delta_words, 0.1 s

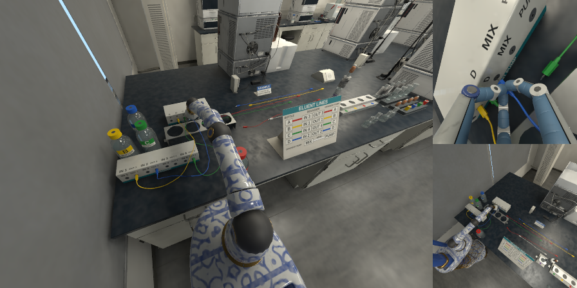R -180 663 839, -19 81 56, 27 59 -76, 1, tips 0 -4 139, 10 2 143, -11 3 142. Base. Camera 718, 0 75 66, 100 0 0

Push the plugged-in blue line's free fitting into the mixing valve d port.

R left 2 down 3 away 3 tipaway 0 open 15t500513491i472487476m528488477
